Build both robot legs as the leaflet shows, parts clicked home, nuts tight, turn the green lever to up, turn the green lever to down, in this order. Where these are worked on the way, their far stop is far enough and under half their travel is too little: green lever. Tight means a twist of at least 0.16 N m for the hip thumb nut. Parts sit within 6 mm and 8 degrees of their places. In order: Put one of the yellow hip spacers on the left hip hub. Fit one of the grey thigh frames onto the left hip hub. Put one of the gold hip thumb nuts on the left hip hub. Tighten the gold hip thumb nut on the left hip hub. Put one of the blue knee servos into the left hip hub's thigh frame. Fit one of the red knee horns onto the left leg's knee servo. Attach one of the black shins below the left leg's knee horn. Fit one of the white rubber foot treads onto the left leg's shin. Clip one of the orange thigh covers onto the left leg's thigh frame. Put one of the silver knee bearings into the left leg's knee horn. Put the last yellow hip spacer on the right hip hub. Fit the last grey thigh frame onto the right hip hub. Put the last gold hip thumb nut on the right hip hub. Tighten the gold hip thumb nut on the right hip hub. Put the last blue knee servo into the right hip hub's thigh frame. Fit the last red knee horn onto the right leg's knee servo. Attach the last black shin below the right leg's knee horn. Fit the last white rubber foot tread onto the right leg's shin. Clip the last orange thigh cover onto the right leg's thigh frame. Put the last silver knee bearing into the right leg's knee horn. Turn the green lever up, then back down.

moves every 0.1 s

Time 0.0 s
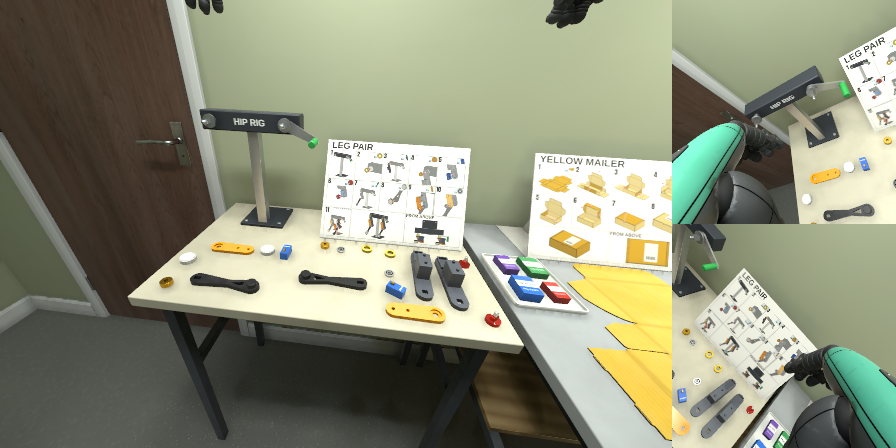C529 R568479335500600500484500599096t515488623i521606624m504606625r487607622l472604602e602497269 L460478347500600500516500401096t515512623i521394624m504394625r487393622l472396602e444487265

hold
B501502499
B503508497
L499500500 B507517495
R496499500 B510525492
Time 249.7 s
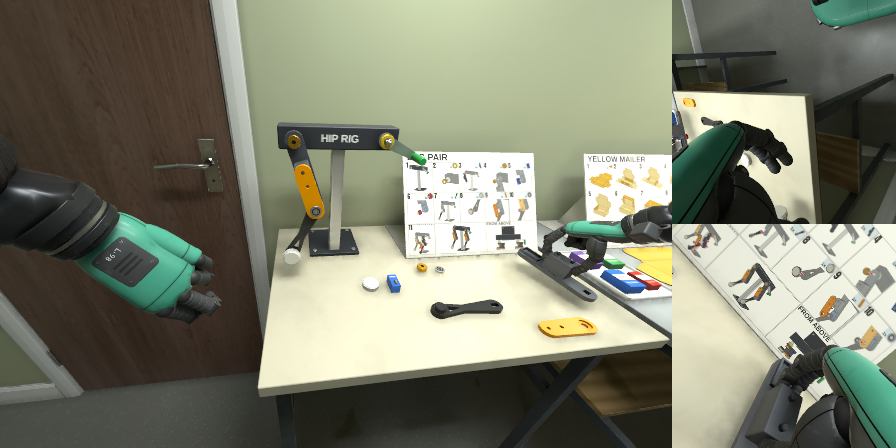C529 R636585372499599513456488589046t515516624i523576625m505576625r490541557l479540552e618554270 L450564319489570570419453534052t515487625i524420626m506419625r490460566l479461559e379525238

R466474495516466495500
R463474494517465494500m500477492r500502499l500501499
R462475492517466492500e504499494
R460477491517467489500
R459477491518467487500
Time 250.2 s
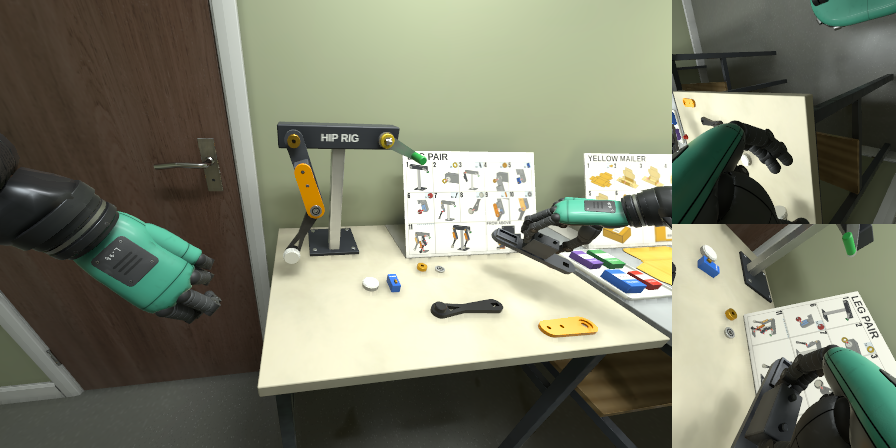C529 R617571369496590542411478539046t515516624i523576625m506576625r490543556l478542551e620554266 L450563319489570570419453534052t515487625i524420626m506419625r490460566l479461559e379525238

R459478491518468485500
R458478490518470484500
R457479490518471482500
R457480490519472480500
R458481490519474478500
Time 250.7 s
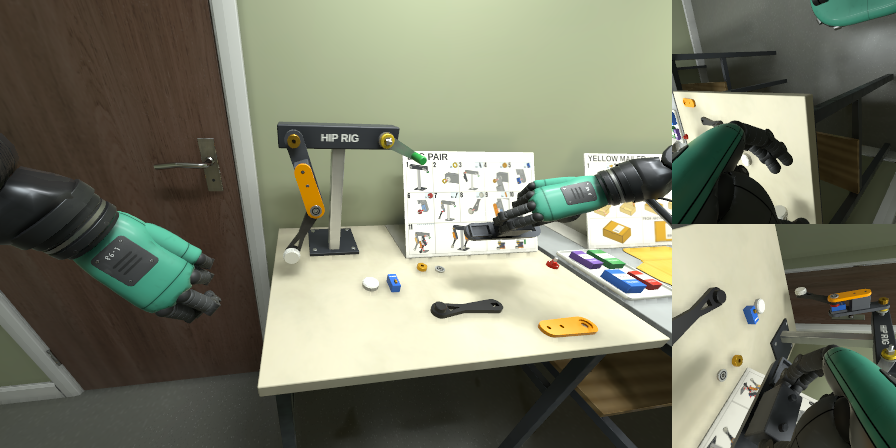C529 R594559365491573568402507481046t515516624i523576625m506576625r490543556l478542551e620554266 L450563319489570570419453534052t515487625i524420626m506419625r490460566l479461559e379525239

R458482490519476476500
R457482491519477475500
R457484492519479474500e496497508
R458484493520481473500e496496508
R459485493520483472500
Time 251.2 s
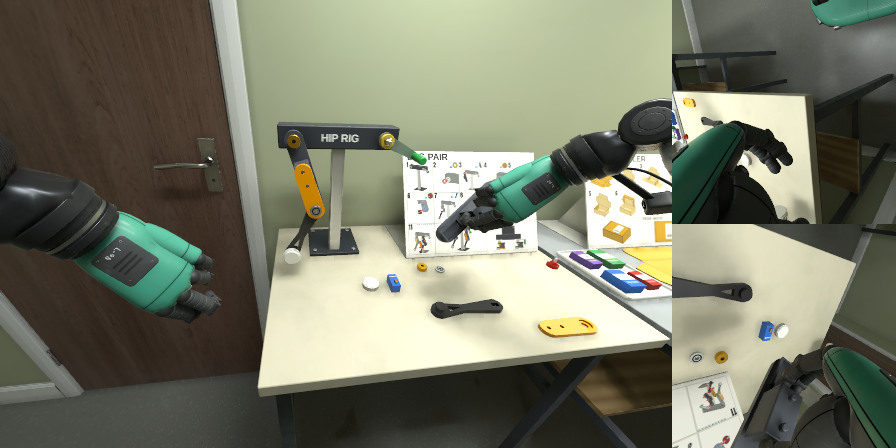C529 R571549362489548587433561457046t515516624i523576625m506576625r490543556l478542551e619553269 L450563319489570570419453534052t515487625i524420626m506419625r490460566l479461559e379525239

R460486494520485471500
R460488496520487471500
R461490498520489470500
R463492500520492469500
R465493502520494468500
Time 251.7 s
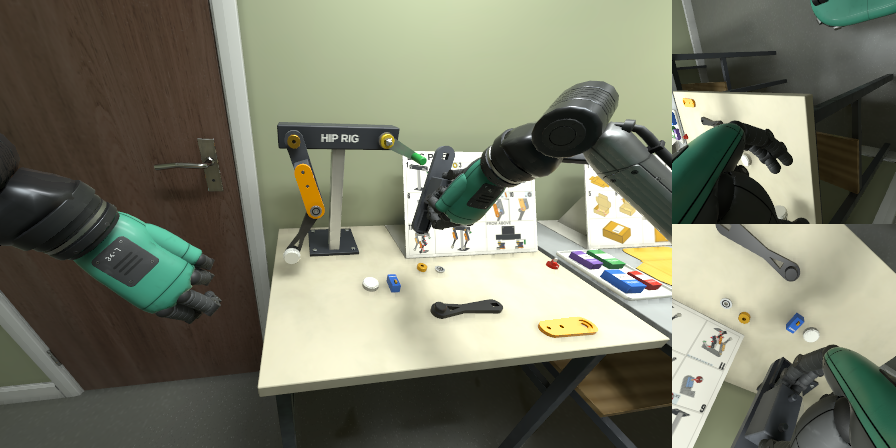C529 R549542361487520597489597479046t515516624i523576625m506576625r490543556l478542551e611553280 L450563319489570570419453534052t515487625i524420626m506420625r490460566l479461559e379525239

R470497505519496470500
R477501509517498474500
R484503510512499482500
R491504511
R496504509501500499500
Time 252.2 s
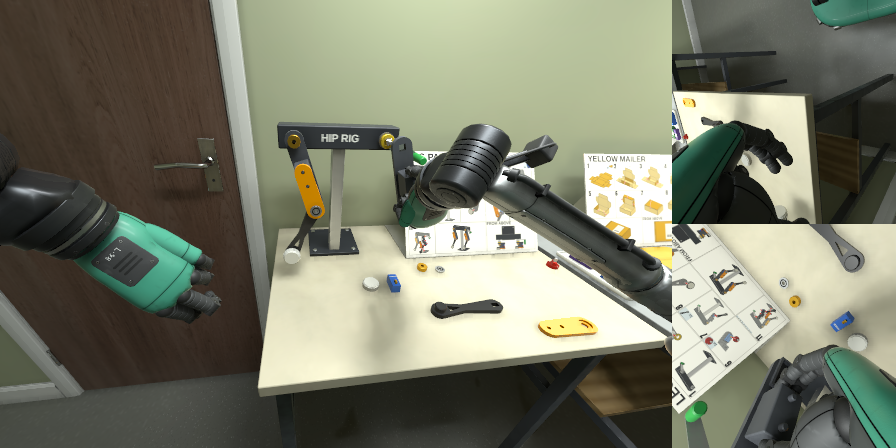C529 R538542366486500599528596504046t515516624i523576625m506576625r490543556l478542551e603553288 L450563319489570570419453534052t515487625i524420626m506419625r490460566l479461559e379525239

hold
hold
hold
hold
R499498515498499499500
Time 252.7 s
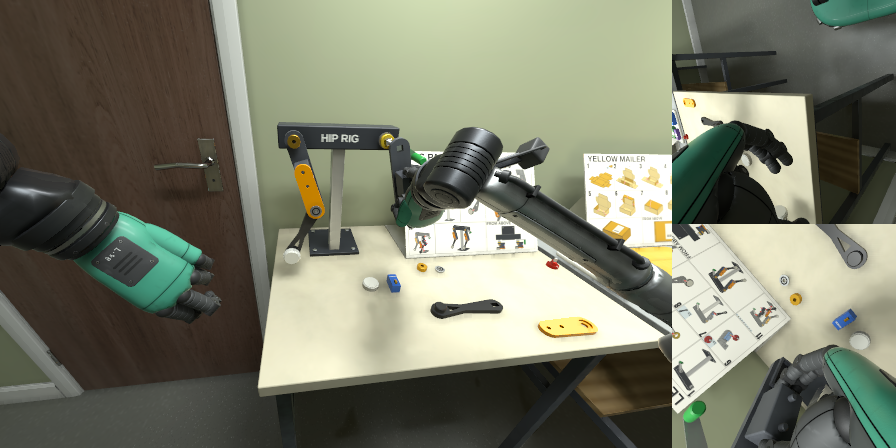C529 R537542367486500599528596504046t515516624i523576625m506576625r490543556l478542551e602553288 L450563319489570570419453534052t515487625i524420626m506419625r490460566l479461559e379525239

R498497528496498498500
R498498524
R499500513
R499499505500500500500
hold
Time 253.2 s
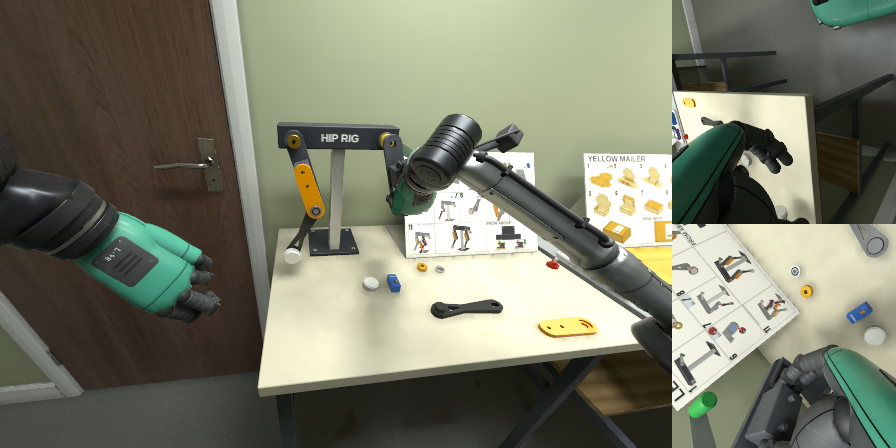C529 R536542377485504599530595501046t515516624i523576625m506576625r490543556l478542551e597553292 L450563319489570570419453534052t515487625i524420626m506420625r490460566l479461559e379525239

hold
hold
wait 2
R500499501
R499499503499500500500
R499500504
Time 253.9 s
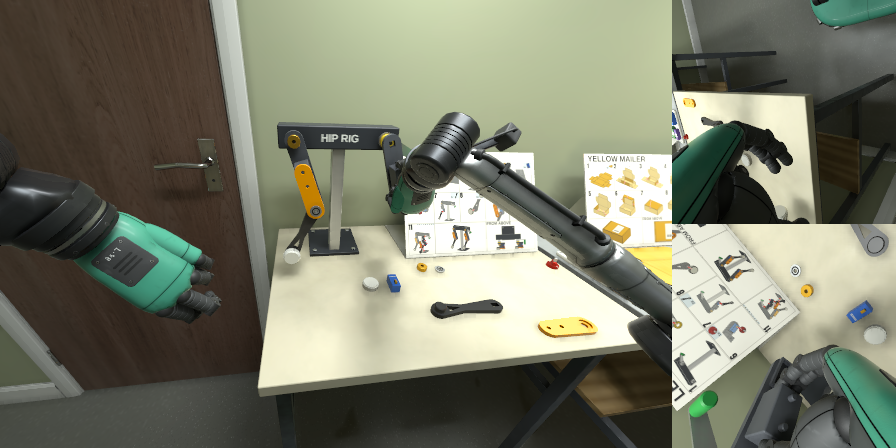C529 R536542377485505599530595500046t515516624i523576625m506576625r490543556l478542551e597552292 L450563319489570570419453534052t515487625i524420626m506420625r490460566l479461559e379525239

R499500504
R499499504
R500499504
R500500504
R500500504
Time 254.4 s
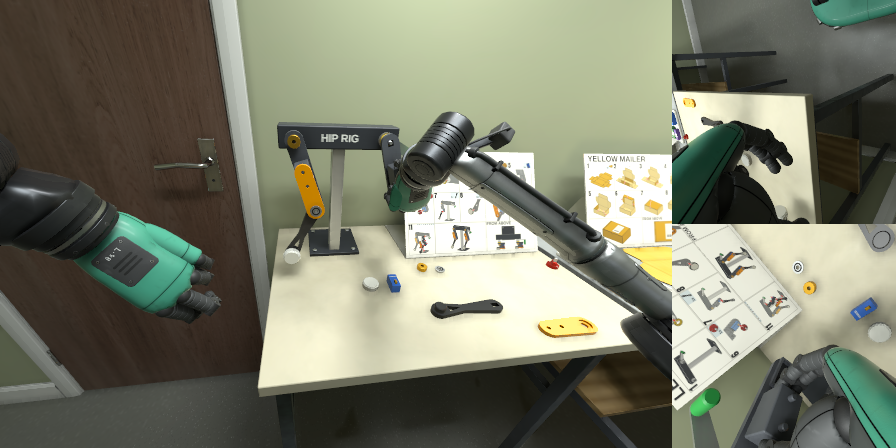C529 R536542380484505599530595500046t515516624i523576625m506576625r490543556l478542551e596552293 L450563319489570570419453534052t515487625i524420626m506419625r490460566l479461559e379525239

R499499503
R499499503
R500499504
R500500504
R499500504
